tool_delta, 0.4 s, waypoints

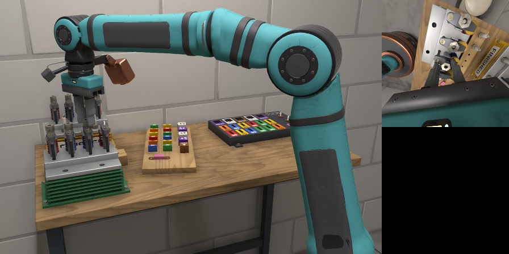R -278 337 958, 1 100 -1, -81 1 59, 28. Base. Camera 531, 0 35 94, 100 0 0

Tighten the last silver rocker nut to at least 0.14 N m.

R500500500500500375500 B500500500
